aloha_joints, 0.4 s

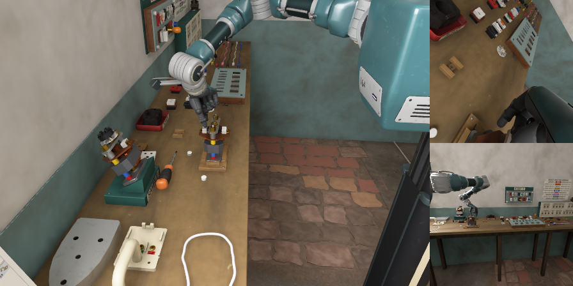R joints 97 42 -121 100 -100 100 -38, 470 -259 921, -24 2 -97, 1 -100 -2, 16, tips 13 25 124, 15 69 126, 6 44 74, -10 40 66, -21 39 60. Torso joints 739. Base. Camera 344 642 1375, 9 -86 -51, -99 -10 0
[1.692, 0.739, -2.114, 1.742, -1.740, 1.738, -0.660, 0.17, 0.013, 0.025, 0.124, 0.015, 0.069, 0.126, 0.006, 0.044, 0.074, -0.010, 0.040, 0.066, -0.021, 0.039, 0.060, 0.739, 0.000, 0.000, 0.000]

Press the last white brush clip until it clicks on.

[1.738, 0.827, -2.131, 1.765, -1.793, 1.741, -0.719, 0.19, 0.017, 0.024, 0.124, 0.015, 0.070, 0.126, 0.006, 0.045, 0.074, -0.010, 0.041, 0.065, -0.021, 0.039, 0.060, 0.739, 0.000, 0.000, 0.001]
